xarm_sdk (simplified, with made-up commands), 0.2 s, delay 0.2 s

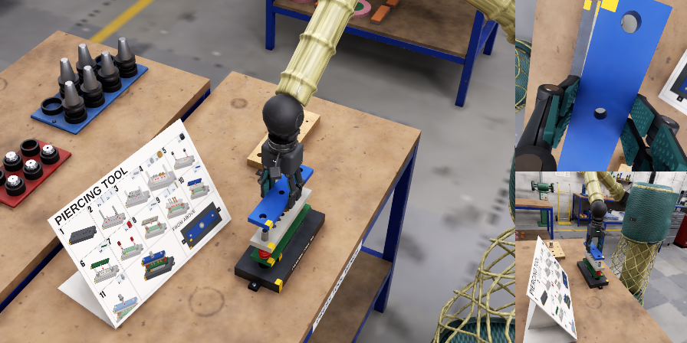R 724 70 189, 0 0 -100, 91 -41 0, 56. Base. Camera 651 1275 1387, 8 -73 -68, -99 -10 0
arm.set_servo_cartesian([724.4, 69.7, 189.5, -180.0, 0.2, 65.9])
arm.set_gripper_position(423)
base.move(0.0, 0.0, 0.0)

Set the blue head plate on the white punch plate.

arm.set_servo_cartesian([721.1, 76.1, 175.6, -179.9, 0.2, 67.4])
arm.set_gripper_position(348)
base.move(-0.2, 0.0, 0.0)
